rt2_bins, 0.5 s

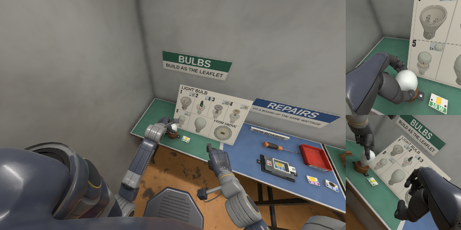R 329 -106 153, 46 13 -88, 84 25 47, 20, tips 16 22 106, 17 71 107, 6 44 74, -10 40 66, -22 39 59. L 485 108 99, 26 -41 -87, -87 -50 -2, 50, tips 18 -13 124, 24 -77 126, 6 -79 125, -10 -43 56, -22 -41 51. Base. Camera 102 15 704, 61 14 -78, 22 -98 0

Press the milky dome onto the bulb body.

0 128 128 128 128 128 128 202 128 128 128 128 128 128 128 128 128 128 128 128 128 128 128 127 128 122 128 128 128 163 128 128 128 128 128 128 128 128 128 128 128 128 128 128 128 128 128 128
